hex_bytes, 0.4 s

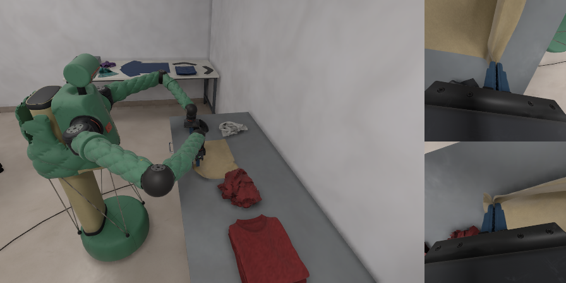R -42 910 1015, 0 100 0, -22 0 98, 2. L -110 921 1368, 0 100 0, -99 0 -15, 2. Base. Camera 1814, 3 58 81, 100 -5 0

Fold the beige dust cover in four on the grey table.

5D27FE66A800800800FFF7DC5EF65F800800800FFF800800800
